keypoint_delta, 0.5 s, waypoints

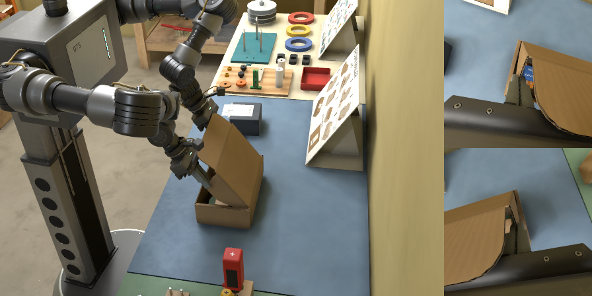R -96 942 1075, 54 84 -12, -27 3 -96, 2. L -47 941 1298, 53 84 -12, -18 -2 -98, 2. Base. Camera 1103, -3 61 79, 100 6 0

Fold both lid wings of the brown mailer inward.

R489457490499501533498502496 L500499500500501504499501495 B500500500
